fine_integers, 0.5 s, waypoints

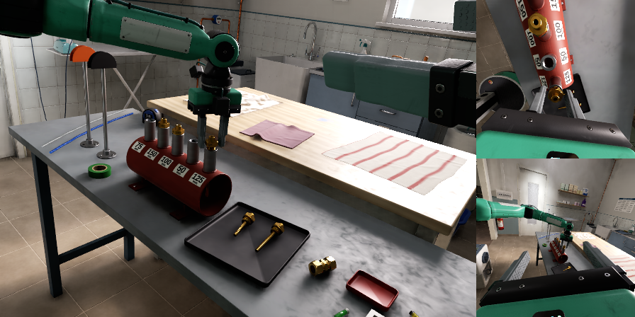R 480 -51 1282, 15 99 -7, 94 -12 33, 110. L 683 462 994, 0 0 -100, 98 -20 0, 39. Camera 247 -172 1291, 58 71 -40, 80 -60 11
47994,-5141,128219,-12083,-14603,-15114,11000,68335,46207,99374,-24347,-19825,43,3880

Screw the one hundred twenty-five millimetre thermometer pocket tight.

48004,-5164,128205,-12088,-14582,-15123,11000,68266,46095,99364,-16671,-26609,-29,3880
